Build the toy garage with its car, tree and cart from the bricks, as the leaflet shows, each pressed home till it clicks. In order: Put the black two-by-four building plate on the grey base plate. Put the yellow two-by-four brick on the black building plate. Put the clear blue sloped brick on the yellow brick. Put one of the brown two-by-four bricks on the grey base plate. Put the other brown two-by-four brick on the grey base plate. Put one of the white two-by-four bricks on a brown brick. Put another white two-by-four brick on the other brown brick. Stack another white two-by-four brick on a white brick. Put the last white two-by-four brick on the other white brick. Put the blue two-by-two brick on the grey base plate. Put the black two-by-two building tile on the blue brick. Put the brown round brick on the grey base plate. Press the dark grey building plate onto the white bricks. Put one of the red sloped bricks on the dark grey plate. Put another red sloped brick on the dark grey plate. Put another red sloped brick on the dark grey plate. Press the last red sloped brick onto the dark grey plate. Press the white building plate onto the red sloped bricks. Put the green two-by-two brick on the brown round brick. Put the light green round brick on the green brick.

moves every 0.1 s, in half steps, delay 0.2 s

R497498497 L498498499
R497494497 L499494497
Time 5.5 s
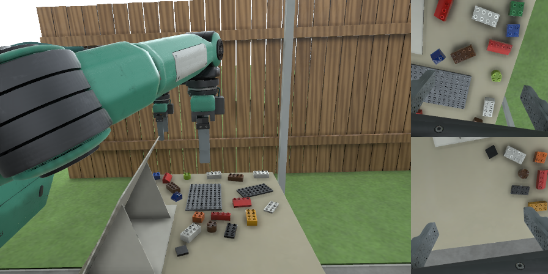C517 R495553395499600500500500600110e458511311 L454576509499600500501500600110e377544556

R498486499e501490503 L497486497e503486499
R498474499e503478503 L497474497e503474499
R496462498e501464503 L496462498e502460501
R497454497e501458503 L496454498e503454499
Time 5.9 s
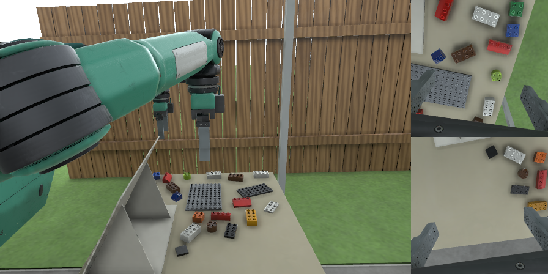C517 R495551395499600500500500600110e458510311 L454574509499600500501500600110e377543556

R497444497e500454504 L499442497e504450500
R499446497e500456504 L499446497e506452500
R498454499e500458504 L498452499e504456500
R498456499e501460503 L498456499e503456499
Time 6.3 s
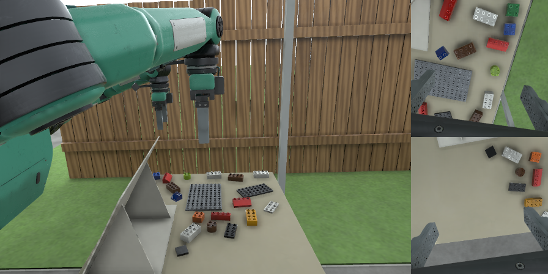C517 R495541395499600500500500600110e458501311 L454564509499600500501500600110e377534556

R496456498e501460503 L498454499e503456499
R497458497e501462503 L497456497e503456499
R497462497e501464503 L497460497e503460499
R499462497e503466503 L499462497e503460499
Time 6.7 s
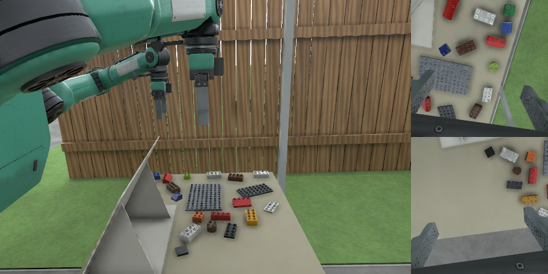C517 R495532395499600500500500600110e458492311 L454555510499600500501500600110e377525556

R498458499e503462503 L498458499e503458499
R496456498e503460503 L498456499e503456499
R496454498e501458503 L496454498e503454499
R497458497e501460503 L497456497e503454499
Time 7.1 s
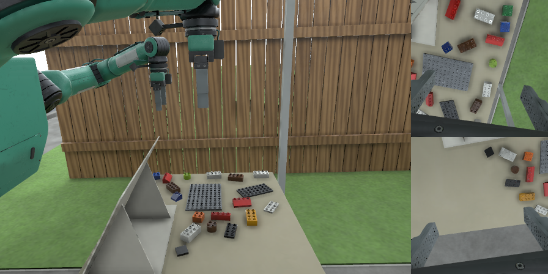C517 R495524395499600500500500600110e458484311 L454547509499600500501500600110e378517556

R497458497e501460503 L497456497e503456499
R497458497e501460503 L499458497e503458499
R499458497e503462503 L498458499e503458499
R498462499e503462503 L496460498e502456501
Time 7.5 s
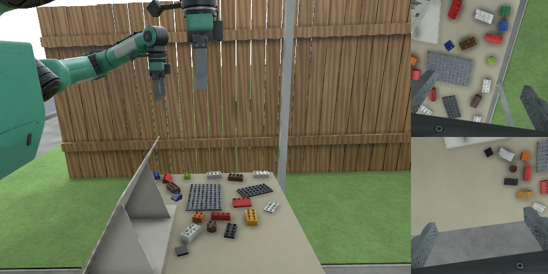C517 R495515395499600500500500600110e458475311 L454538509499600500501500600110e377508556

R496470498e504466502 L497468497e500460500
R497480497e504480502 L497480497e502474501
Re501494503
hold
